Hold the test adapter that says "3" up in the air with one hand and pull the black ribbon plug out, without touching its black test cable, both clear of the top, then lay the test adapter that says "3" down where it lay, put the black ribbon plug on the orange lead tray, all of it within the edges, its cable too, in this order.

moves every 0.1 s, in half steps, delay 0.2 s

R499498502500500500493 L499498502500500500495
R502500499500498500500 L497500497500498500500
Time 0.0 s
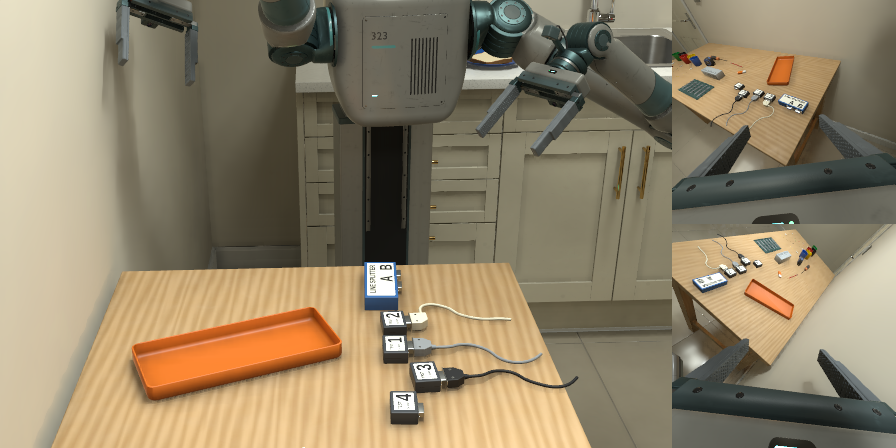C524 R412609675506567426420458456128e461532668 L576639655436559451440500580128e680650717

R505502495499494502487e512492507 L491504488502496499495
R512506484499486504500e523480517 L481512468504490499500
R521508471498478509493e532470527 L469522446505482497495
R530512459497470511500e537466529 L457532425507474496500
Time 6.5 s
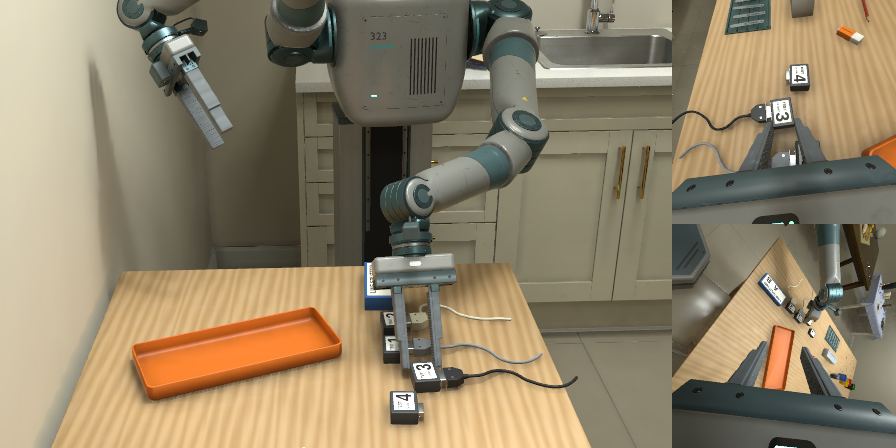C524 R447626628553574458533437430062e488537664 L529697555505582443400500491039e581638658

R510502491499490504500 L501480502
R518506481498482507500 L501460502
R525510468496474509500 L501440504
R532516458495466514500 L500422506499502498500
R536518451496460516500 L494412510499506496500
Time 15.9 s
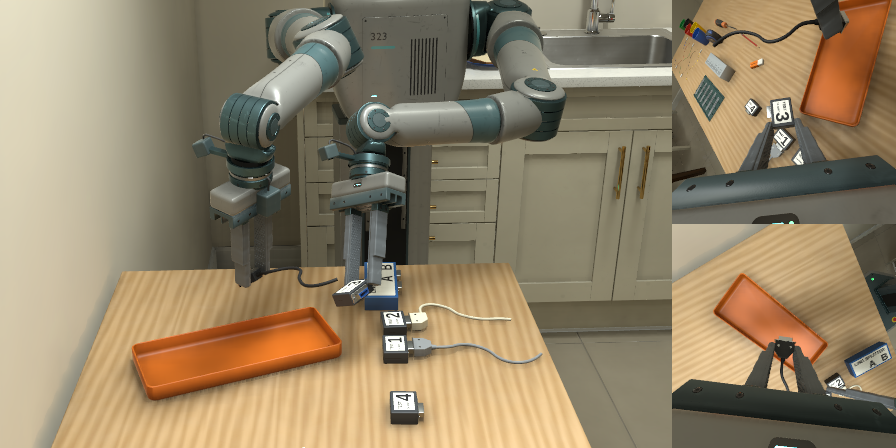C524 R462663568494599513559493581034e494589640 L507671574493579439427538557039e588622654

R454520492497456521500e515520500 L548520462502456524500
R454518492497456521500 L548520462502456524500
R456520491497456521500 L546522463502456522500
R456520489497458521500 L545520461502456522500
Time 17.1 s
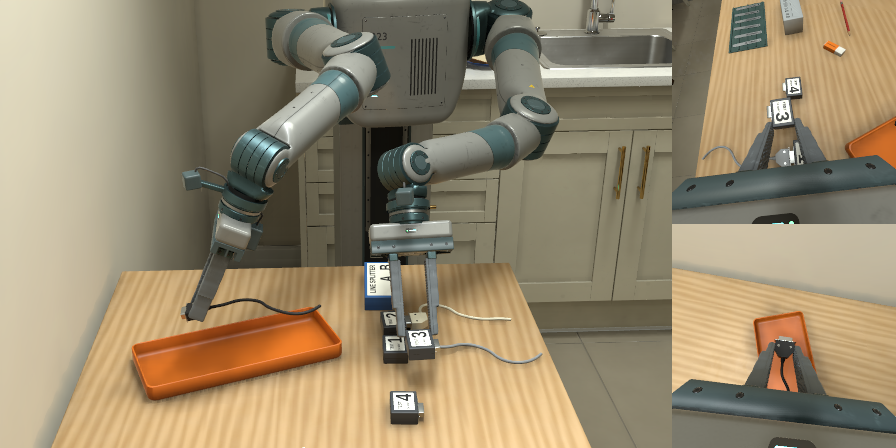C524 R440674561459591492490504599034e506597642 L528684556505582443400502495039e584631656

R466514490498464517500 L504546501
R475510492497472513500 L503532503
R482506496499480511500 L501520504
hold
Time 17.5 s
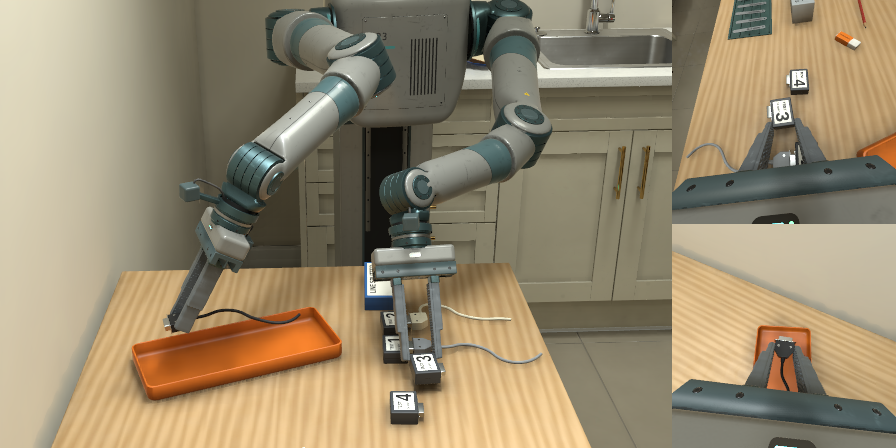C524 R434678559452586481467503595034e508597643 L529694555506582443400500491039e582635657

hold
hold
hold
L501498504500500500517
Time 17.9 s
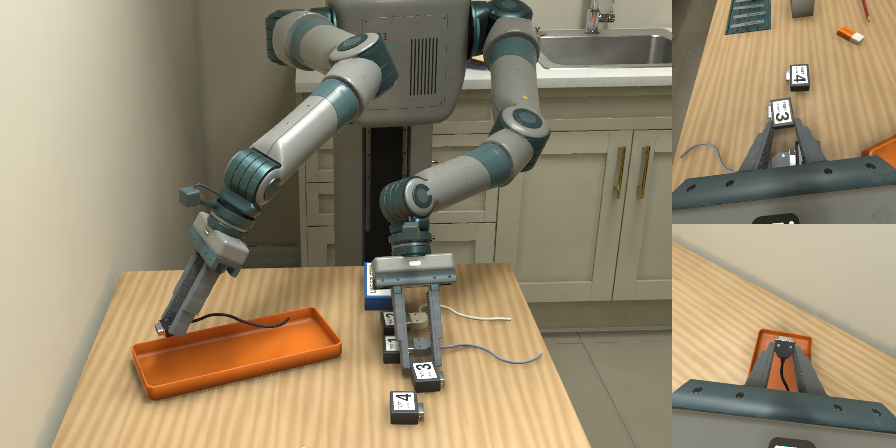C524 R432679558450584477459501591034e509598643 L529697555506582443400500491039e582637658

hold
hold
hold
hold
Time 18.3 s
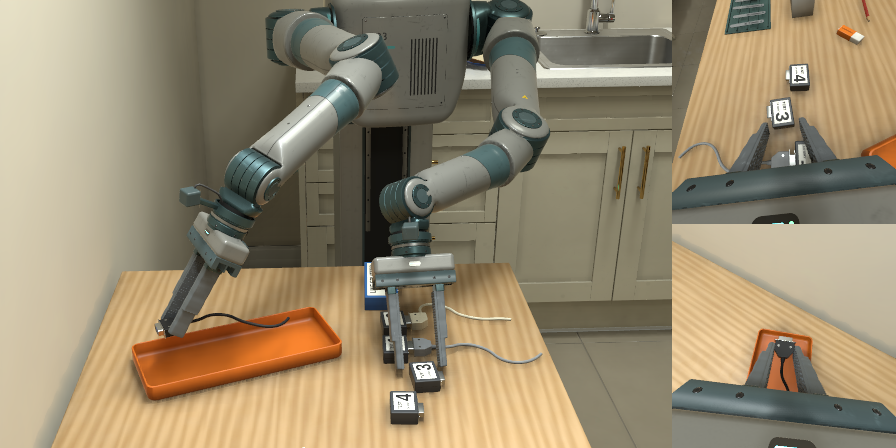C524 R432679558450584476459501591034e509598643 L529697555506582443400500491056e582637658

L502492506
L501486512
L501472520
L500458529501500502513
L499442535503502503500
L498428538508504506520
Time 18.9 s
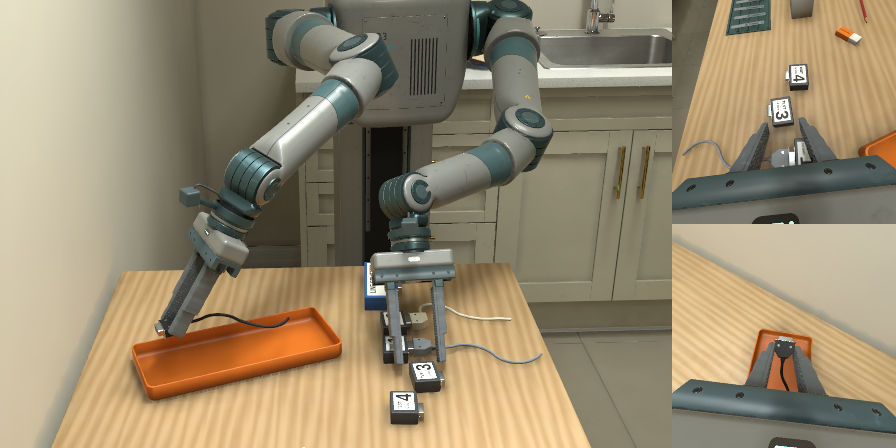C524 R431679558450584477459501591034e509598643 L528695557506582443400500491056e583637658

L495420536514508513500
L494418531519510518500
L494424522524512518500
L493432514524512518500
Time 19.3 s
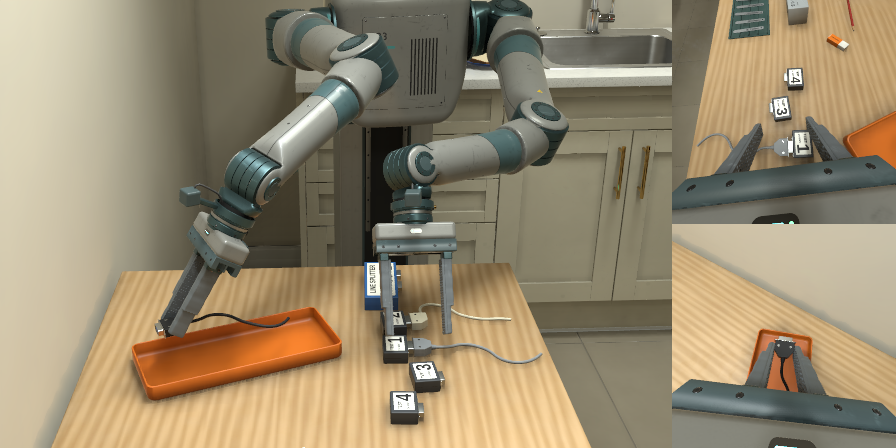C524 R432679558450584476459501591034e509598643 L528684562501584446400496493080e589633656

L494448510519510516500
L496462507514508513500
L498476507
hold
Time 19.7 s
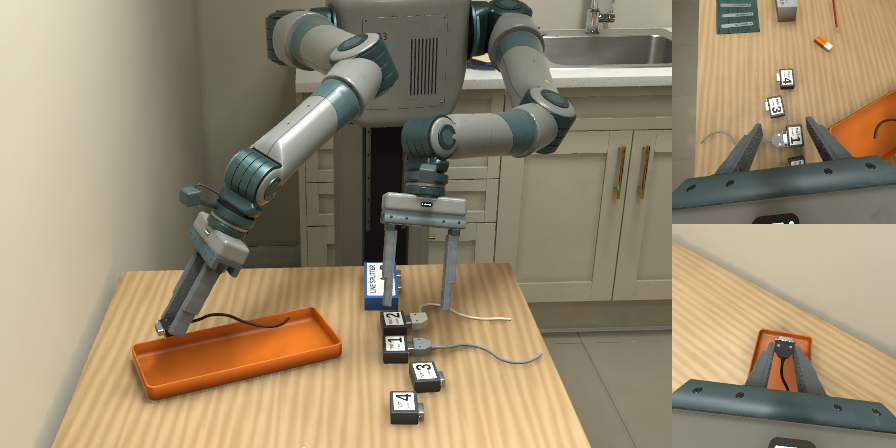C524 R432679558450584476459501591034e509598643 L527674564489590457401487498080e592627655

hold
hold
hold
R501504502
R501512504
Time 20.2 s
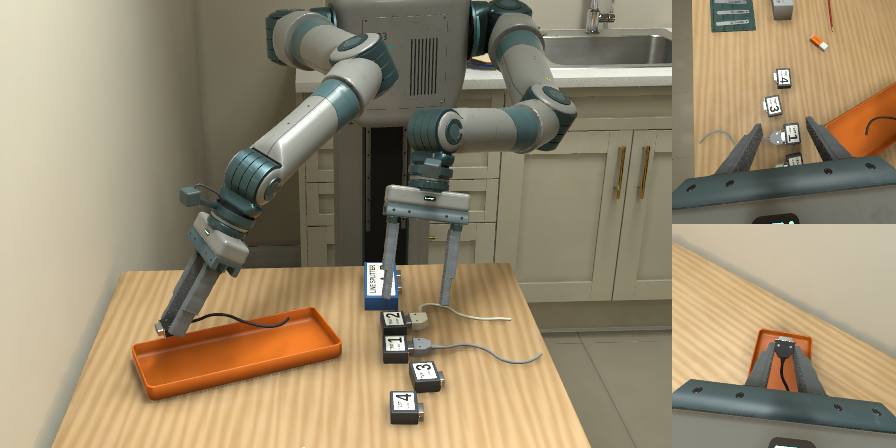C524 R432679558450584476459501591034e509598643 L526672564487590459401485499080e592625655

R502528506
R503540505
R504550507
R504556507
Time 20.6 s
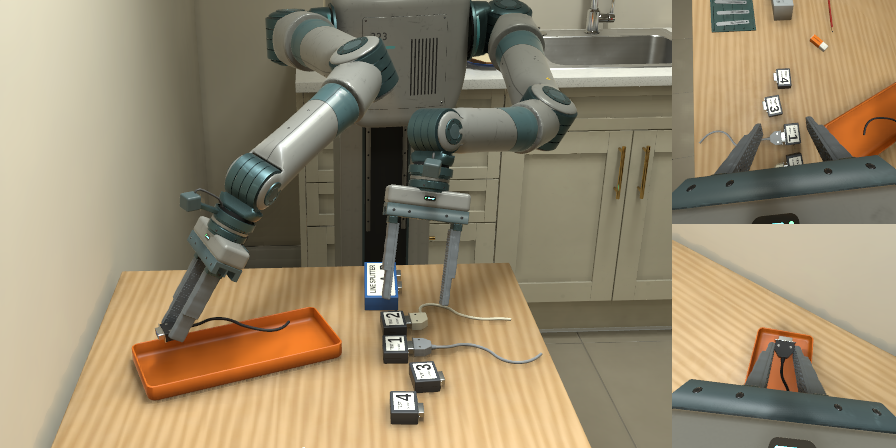C524 R432681558450584477459501591034e509599643 L526672564487590459401485499080e592625655

R502552508
R502546506499500498500
R502538506
R501530504
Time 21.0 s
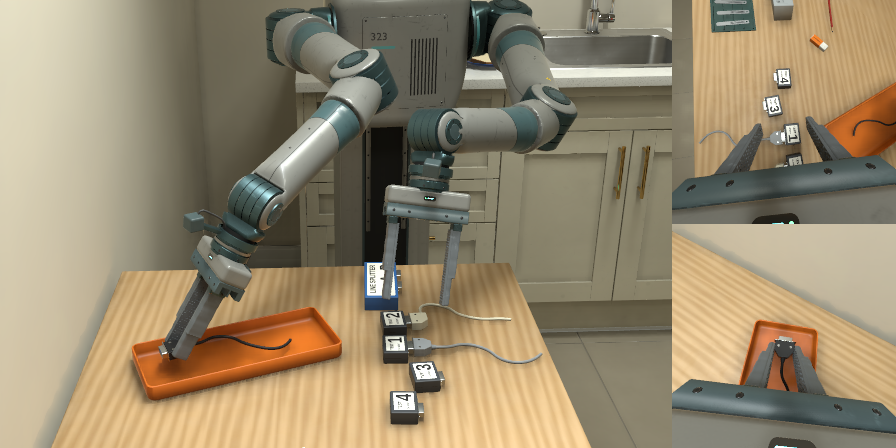C524 R432691559450584477459501591034e509605643 L526672564487590459401485499080e592625655

R501520504
R501512502
hold
hold
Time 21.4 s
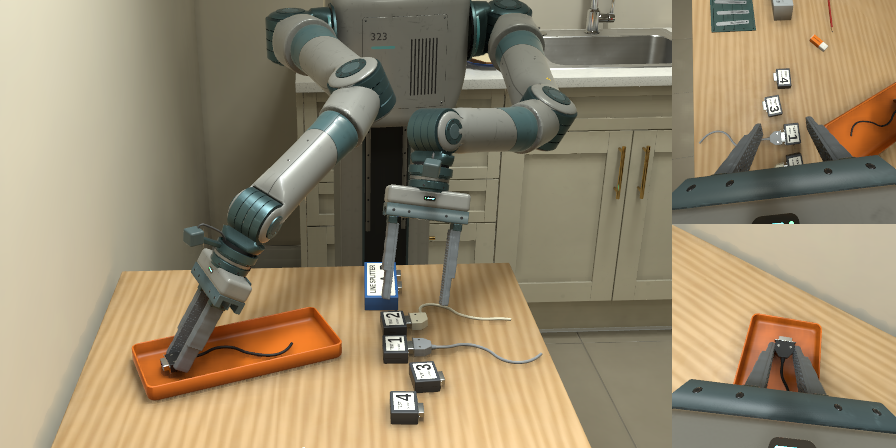C524 R432696559451584477459502591034e508608643 L526672564487590459401485499080e592625655

hold
hold
R501498504500500500520
hold
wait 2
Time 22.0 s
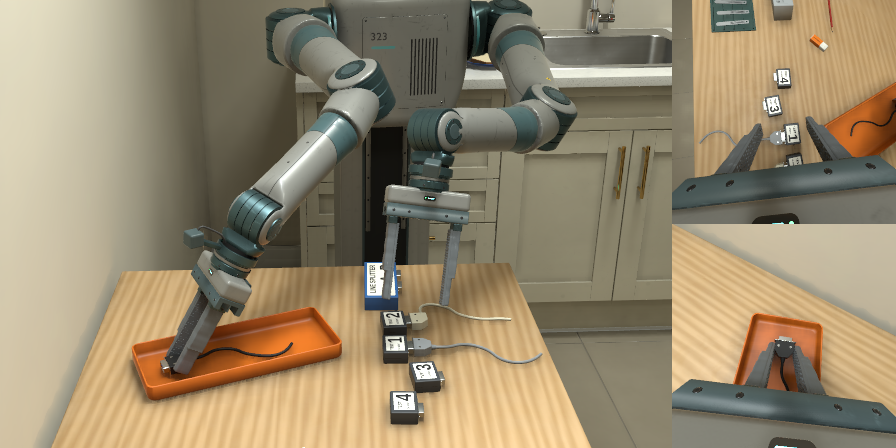C524 R432696559451584477459502591045e508609643 L526672564487590459401485499080e592625655

R503494503
R507488504
R512474507500500500508
R520456511e516474506 Le494498500
R526432514501500502509e523456508
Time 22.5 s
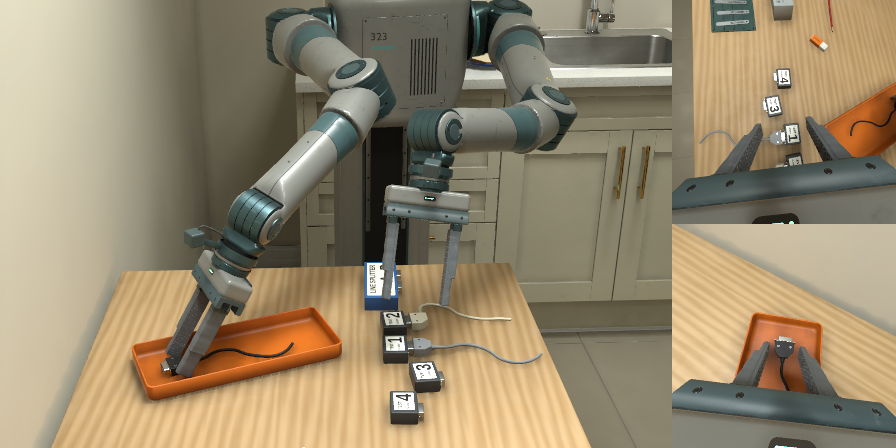C524 R432696559451584477459502591054e508609643 L526672564487590459401485499080e592625655

R532410518e533444514
R534394518
R530390519
R525402514
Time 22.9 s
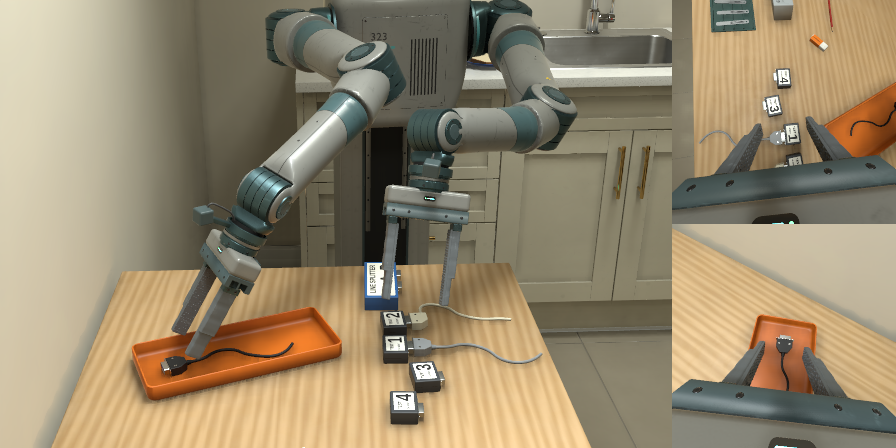C524 R436686561451584477459502591070e513602644 L526672564487590459401485499080e592625655

R518424512
R512450507
hold
hold
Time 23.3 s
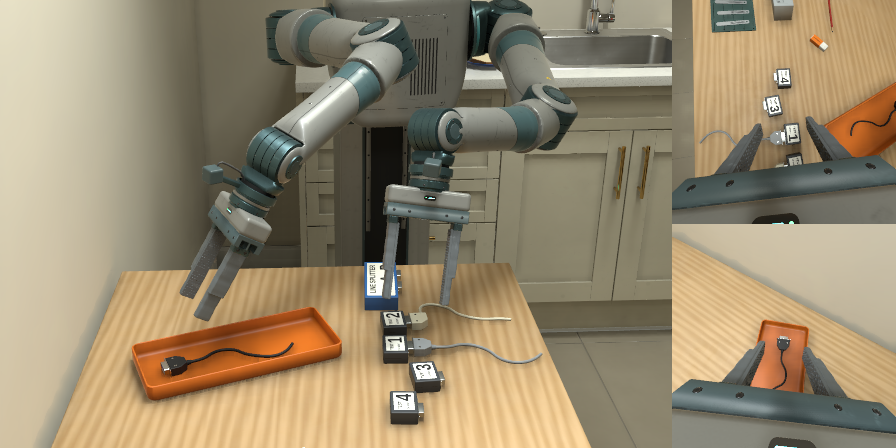C524 R440671563451584477459501591070e518592648 L526672565487590459401485499080e592625655

R501494504
hold
hold
hold
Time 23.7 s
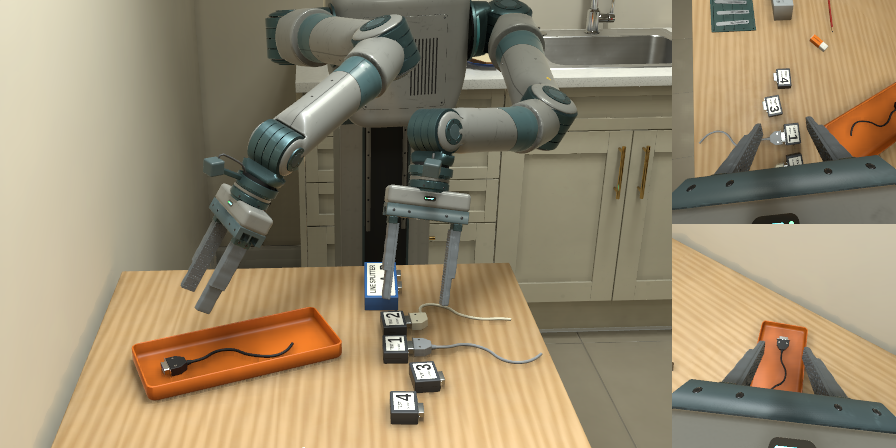C524 R441669563451584477459501591070e519591648 L526672564487590459401485499080e592625655

hold
hold
hold
hold
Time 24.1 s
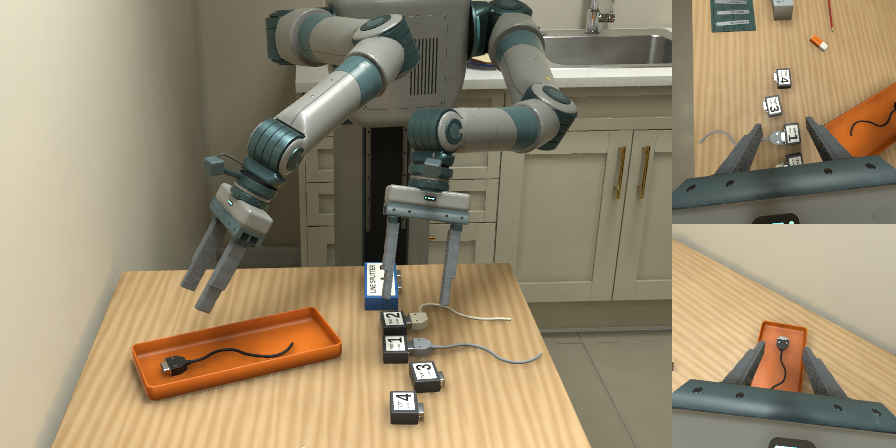C524 R441669563451584477459501591070e519591648 L526672564487590459401485499080e592625655

hold
hold
hold
hold
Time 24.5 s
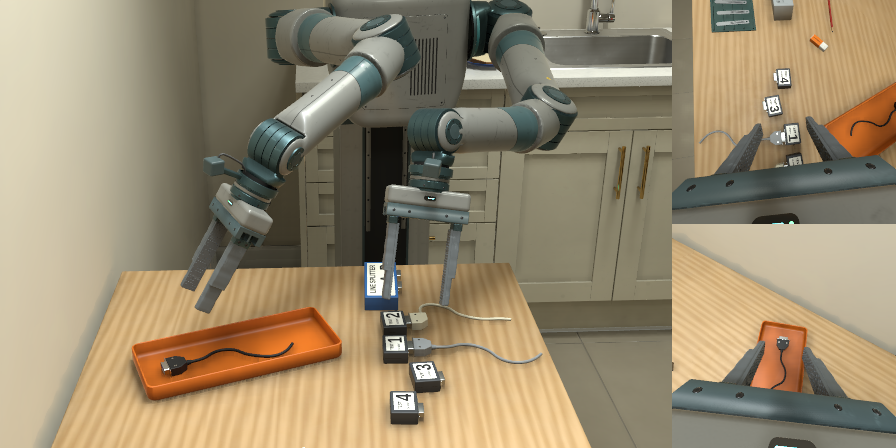C524 R441669563451584477459501591070e519591648 L526672564487590459401485499080e592625655

done
